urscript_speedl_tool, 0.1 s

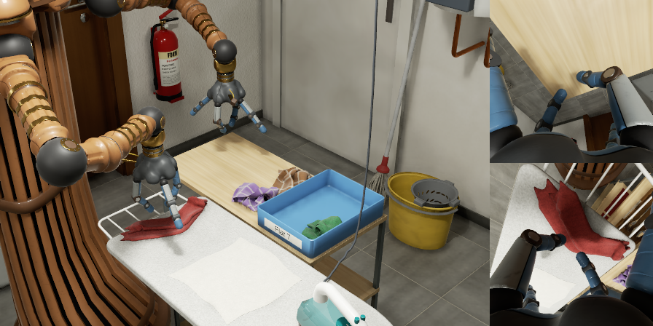R -279 1147 1672, 0 100 2, 87 -1 50, 34, tips 0 -27 179, 146 0 157, 0 27 179, -143 0 160. L -86 1145 2160, 0 100 0, -50 0 -87, 34, tips 0 27 179, 146 0 157, 0 -27 179, -146 0 158. Base. Camera 2124, -1 52 86, 100 2 0

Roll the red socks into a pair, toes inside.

speedl(in_tool([0.063, -0.158, 0.059, -0.03, 0.06, 0.71]), a=5) # right
rq_move(211) # right
set_thumb([0.000, 0.000, 0.000]) # right
set_index([0.000, 0.000, 0.000]) # right
set_middle([0.000, 0.000, 0.000]) # right
set_ring([0.000, 0.000, 0.000]) # right
speedl(in_tool([0.000, 0.000, 0.000, 0.00, 0.00, 0.00]), a=5) # left
rq_move(210) # left
set_thumb([0.000, 0.000, 0.000]) # left
set_index([0.000, 0.000, 0.000]) # left
set_middle([0.000, 0.000, 0.000]) # left
set_ring([0.000, 0.000, 0.000]) # left
set_base([0.000, 0.000, 0.00])
